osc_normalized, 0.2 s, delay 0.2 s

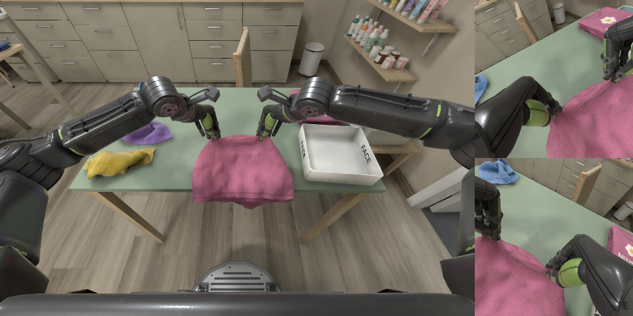R 511 -75 111, -12 31 -94, 99 12 -9, 0, tips 13 38 125, 21 50 125, 3 50 126, -13 47 121, -28 49 110. L 509 67 112, -13 -31 -94, -99 15 9, 0, tips 12 -47 123, 21 -47 125, 1 -52 128, -12 -47 122, -28 -49 110. Base. Head 0 52. Camera 98 0 521, 62 0 -79, 0 -100 0

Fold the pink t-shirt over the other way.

[0.103, -0.002, -0.111, 0.000, 0.000, 0.000, 1.00, 0.000, 0.000, 0.000, 0.000, 0.000, 0.000, 0.000, 0.000, 0.000, 0.000, 0.000, 0.000, 0.000, 0.000, 0.000, 0.101, -0.002, -0.111, 0.000, 0.000, 0.000, 0.99, 0.000, 0.000, 0.000, 0.000, 0.000, 0.000, 0.000, 0.000, 0.000, 0.000, 0.000, 0.000, 0.000, 0.000, 0.000, 0.000, 0.000, 0.000, 0.000, 0.000]
